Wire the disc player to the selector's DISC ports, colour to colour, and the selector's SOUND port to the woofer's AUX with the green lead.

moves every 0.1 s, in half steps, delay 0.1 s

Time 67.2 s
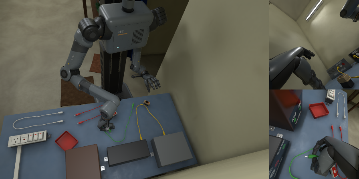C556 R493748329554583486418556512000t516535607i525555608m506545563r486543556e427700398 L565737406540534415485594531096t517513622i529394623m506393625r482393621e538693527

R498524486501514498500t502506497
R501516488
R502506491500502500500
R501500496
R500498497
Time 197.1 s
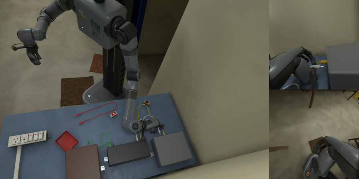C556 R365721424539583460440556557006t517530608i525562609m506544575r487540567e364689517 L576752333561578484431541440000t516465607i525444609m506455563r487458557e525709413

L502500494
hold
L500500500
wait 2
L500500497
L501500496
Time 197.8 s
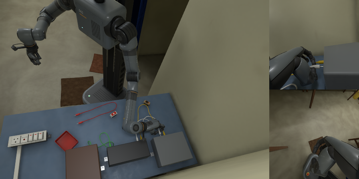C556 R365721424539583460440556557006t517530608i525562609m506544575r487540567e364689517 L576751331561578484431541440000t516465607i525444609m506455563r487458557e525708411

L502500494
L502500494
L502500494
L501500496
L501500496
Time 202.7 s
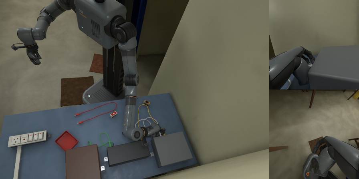C556 R365721425539583460440556557006t517530608i525562609m506544575r487540567e364689517 L578752325564576485438538431000t511460605i525443608m506455563r486457557e522705399

L500500487502504501500t509487493i499517489
L498500493504506501500
L498500499504506501500t508489494i499515490
L497500500504506501500i499515491
L497500500t507489494i499514491
L498500499
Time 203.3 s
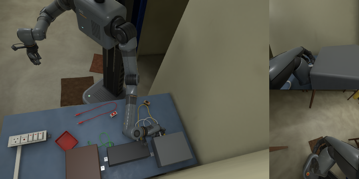C556 R365721425539583460440556557006t517530608i525562609m506544575r487540567e364689517 L578752326563576484436539434000t512461606i525444609m506455563r486457557e523706402

L498500499
R501500498 Lt507489494
Lt505492496i499510494
Lt502497499i500504498
Lt500501500i500499500
L500502500t500501500
Lt500502500i500498500
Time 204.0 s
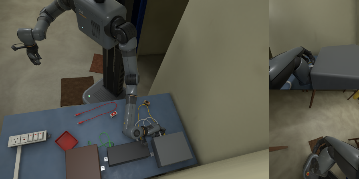C556 R365721424539583460440556557006t517530608i525562609m506544575r487540567e364689517 L578751326563576484435540435000t512462606i525442609m506455563r486457557e523706403

Lt500502500i500498500
R500500500 L500502500t501506500i500496500m500500502r500501501
Lt504507501i501495500m500501505r500501505
Lt504505501m500500506r500503507
Li500499500m500500506r500502507
R499500502 L500498497t503501501i500501500m500500506r500501505
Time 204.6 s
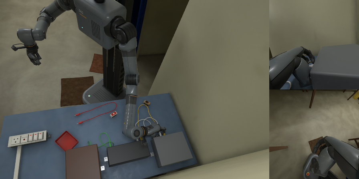C556 R365721424539583460440556557006t517530608i525562609m506544575r487540567e364689517 L578752326562576484435540435006t514469606i525437609m506456568r487459561e523706403

Lt504501501m500501505r500500503
L500498497r500500502
Lt505501501
Lm500500501
L495490496t504501501
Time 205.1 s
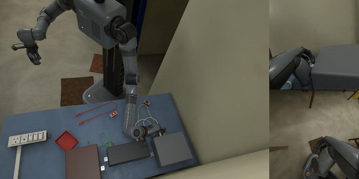C556 R365721425539583460440556557006t517530608i525562609m506544575r487540567e364689517 L578752326562577484435540435006t516469607i525438609m506456574r487460566e523706403

L490482497t504502501
L482476506t504502501
L475472519
L473474537e489518543
L474480553t498500500e474524556
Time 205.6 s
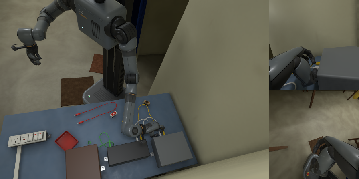C556 R365721424539583460440556557006t517530608i525562609m506544575r487540567e364689517 L574748328562577484435540435007t520470608i525438609m506456575r487460566e523708407

L476488563t497499499e469524565
L481492564
L488496551
R501498498 L493500538
L495500522
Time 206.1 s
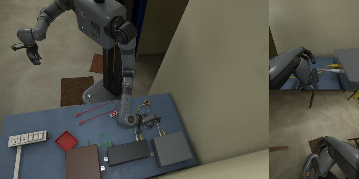C556 R365721425539583460440556557006t517530608i525562609m506544575r487540567e364689517 L568744343562577484435539435006t518470607i525438609m506456575r487460566e518713422

L496502512
hold
L499500502
hold
hold
hold
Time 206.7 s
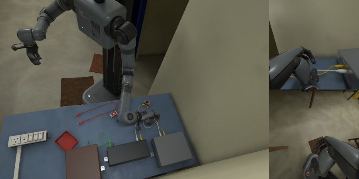C556 R365721424539583460440556557006t517530608i525562609m506544575r487540567e364689517 L567744346563576484435540435006t518470607i525438609m506456575r487460566e517713426

L485482503498510503500t499503500i500497500
L465464506497520508500
L446452511499528512500t500503500
L432450512499532512500
R499500502 L420456514497532513500
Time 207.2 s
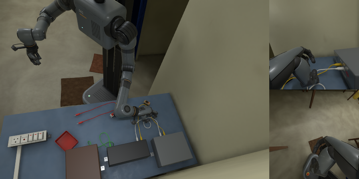C556 R365721424539583460440556557006t517530608i525562609m506544575r487540567e364689516 L558736347554580474423534446010t517472607i526435609m506456575r487460566e517713433

L413464513499532514500e495494552
L408470514500534513500e517490544
L405478514500534513500e518490539
L404484516502534514500e503492535
L401488516503534515500e509494525
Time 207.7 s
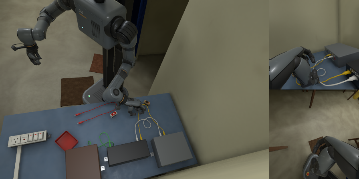C556 R365721424539583460440556557006t517530608i525562609m506544575r487540567e364689517 L533728351533585459407523472011t517473607i526435609m506456575r487460566e517712447

L399494515504532514500e520494513
L399500515506532512500e513494510
L400504513506532512500e497496513
L400508513506534512500e491500511
L399512515506534512500e491502508
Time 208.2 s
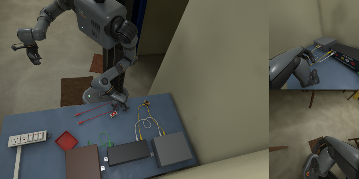C556 R365721424539583460440556557006t517530608i525562609m506544575r487540567e364689517 L505728355510589456401512503011t517473607i526435609m506456575r487460566e519710451

R500500500 L399516515507532513500e491502505
L400522513507532513500e489500501
L403528513509534512500e495502493
L406534513510534510500e511504476
L409538512510534510500e525506456
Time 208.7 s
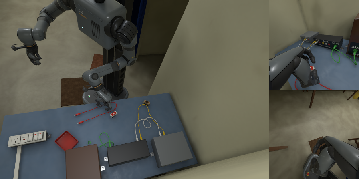C556 R365721424539583460440556557006t517530608i525562609m506544575r487540567e364689517 L478733359488592463406501534011t517473607i526435609m506456575r487460566e517710452

L412544512510534510500e535506439
L419550510513534510500e534504430
L430554508512532507500e521500448
L441554507511530506500e508500468
L457548507508520506500e505500474
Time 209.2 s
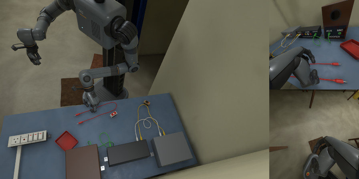C556 R365721424539583460440556557006t517530608i525562609m506544575r487540567e364689517 L455746362472593478420490560011t517473607i526435609m506456575r487460566e523712438

L472538503505512504500e503502480
L486524502e499500492
L493512499
L497504500
hold
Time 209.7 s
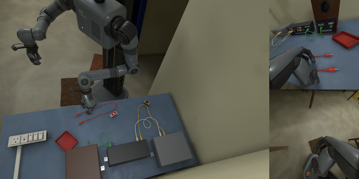C556 R365721424539583460440556557006t517530608i525562609m506544575r487540567e364689517 L449754363468593483426487566011t517473607i526435609m506456575r487460566e523712433

hold
L500500500
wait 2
L488500493
L474502487
L465508483
L461512482502502501500e476504463
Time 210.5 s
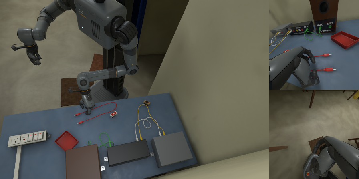C556 R365721425539583460440556557006t517530608i525562609m506544575r487540567e364689517 L447754362468593483426487566011t517473607i526435609m506456575r487460566e520712432

L462516483e484502452
L471522485e484500462
L482526491
L491524495
L496518499
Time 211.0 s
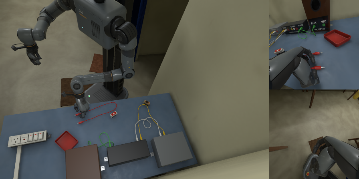C556 R365721424539583460440556557006t517530608i525562609m506544575r487540567e364689517 L438759358468593484426486566011t517473607i526435609m506456575r487460566e515713424

L500512500
L500506500
hold
L500502500
hold
Li500499500
L500504500
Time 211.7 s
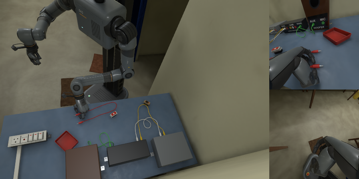C556 R365721424539583460440556557006t517530608i525562609m506544575r487540567e364689517 L437762358468593484426486566011t517473607i526435609m506456575r487460566e514713424

L500506500
Li500499501
L500506500500500500500
hold
Li500498502
Lt500498500i500501501
Lt500495500i500503501
L500504500i500504501
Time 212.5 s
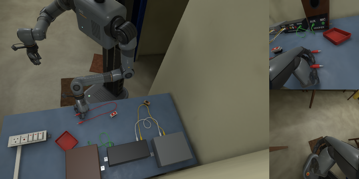C556 R365721425539583460440556557006t517530608i525562609m506544575r487540567e364689517 L437762357468593483426487566010t517473607i526435608m506456575r487460566e514713424

hold
Li500504501
Lt500499500i500504501
Lt500504500i500504500
Li500504500
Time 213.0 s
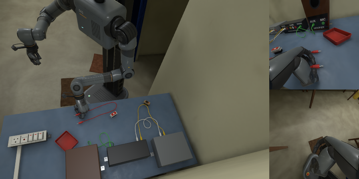C556 R365721424539583460440556557006t517530608i525562609m506544575r487540567e364689517 L438762357468593483426487566003t518468607i525441608m506456575r487460566e514713424

Li500504500
Li500504501
Li500504501
Li500504501
Lt501495498i500503498m500500499r500500499
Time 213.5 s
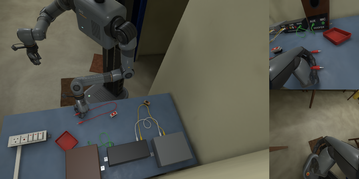C556 R365721424539583460440556557006t517530608i525562609m506544575r487540567e364689517 L438763357468593483426486566004t517472607i525447608m506456575r487460566e514713424

Lt501488496i499507495m500500497r500500497
Lt502484493i499510491
Lm500500497r500500497
Lt502484494i499513492m500500497r500500497
Lm500500497r500500497
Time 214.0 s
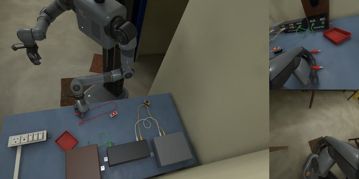C556 R365721424539583460440556557006t517530608i525562609m506544575r487540567e364689517 L437763357468593483426486566000t517469606i524448608m506456572r487460564e514713424

Lt503485494m500500497r500500497
L500496500
L500488500m500500497r500499497
L500478500t503488495i499512492m500500497
L500474500t502492497i499508495m500500497r500499498
